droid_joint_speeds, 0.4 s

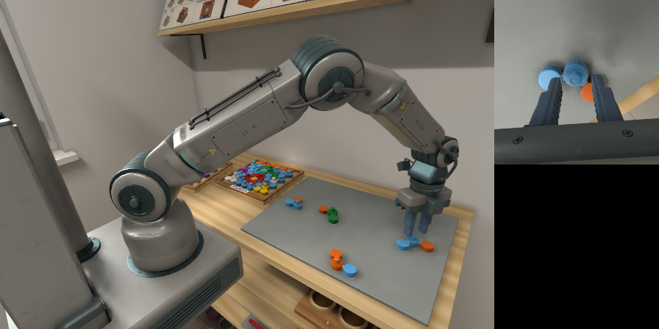R joints 50 56 20 77 -21 50 -78, 550 -378 56, 1 1 -100, 81 -59 0, 32. Torso joints 541. Base. Camera -123 -471 524, 63 66 -41, 69 -72 -9

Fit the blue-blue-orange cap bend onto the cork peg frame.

[-0.01, 0.06, -0.02, -0.01, -0.01, -0.06, 0.01, 1.00, 0.000, 0.000, 0.000, 0.000]
